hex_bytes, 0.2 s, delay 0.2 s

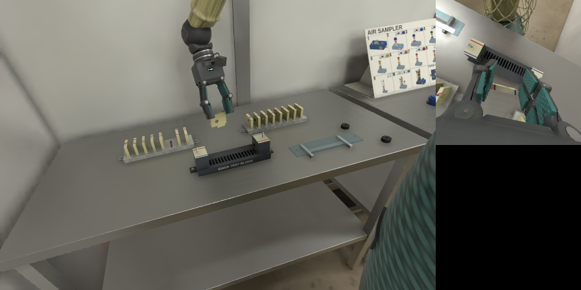R -25 292 604, 20 88 -43, -91 0 -42, 51. Base. Camera 457, -5 57 82, 100 10 0

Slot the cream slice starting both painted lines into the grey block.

84A7178285AA7FDC41A24800800800
